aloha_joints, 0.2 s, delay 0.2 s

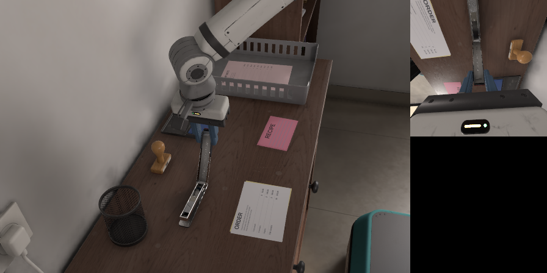R joints -29 56 70 -11 60 -55, 649 285 102, 0 -20 -98, 100 0 0, 25. Torso joints 541. Camera 388 949 698, 29 -71 -64, -95 -31 -7
[-0.509, 0.971, 1.220, -0.198, 1.055, -0.953, 0.23, 0.541]

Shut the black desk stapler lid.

[-0.634, 1.158, 0.869, -0.403, 1.440, -0.823, 0.22, 0.541]
